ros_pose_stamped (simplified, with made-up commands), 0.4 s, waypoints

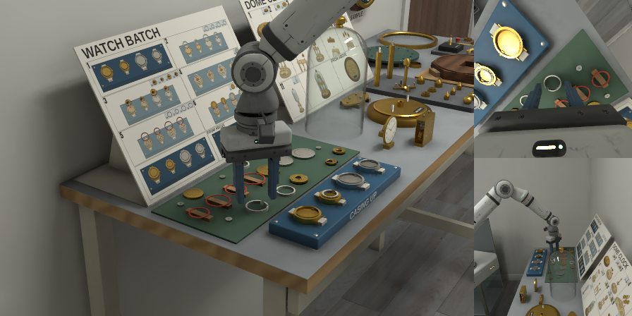R 472 428 34, -1 -1 -100, 39 92 -1, 46. Camera -326 1073 565, 73 -55 -41, -61 -80 -1
pose: {position: {x: 0.4720, y: 0.4280, z: 0.0335}, orientation: {x: -0.199, y: -0.980, z: 0.004, w: 0.003}}
gripper: {position: 0.0463}

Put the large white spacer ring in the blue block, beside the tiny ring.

pose: {position: {x: 0.4708, y: 0.4264, z: 0.0195}, orientation: {x: -0.204, y: -0.979, z: 0.002, w: 0.003}}
